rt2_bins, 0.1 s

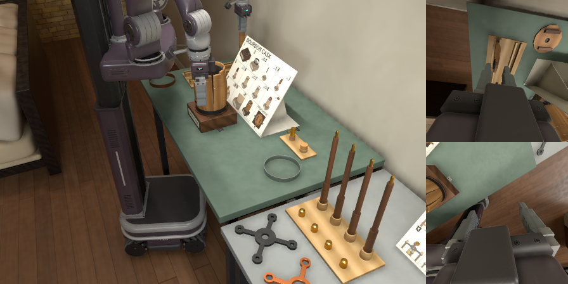R 249 -401 1109, 0 0 -100, 0 -100 0, 94. L 470 455 998, -1 0 -100, 31 -95 0, 27. Base. Camera 264 -1421 1684, 1 80 -60, 100 -4 -4

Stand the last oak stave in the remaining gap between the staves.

0 128 128 128 128 128 128 0 128 128 126 128 128 128 182 128 128 128
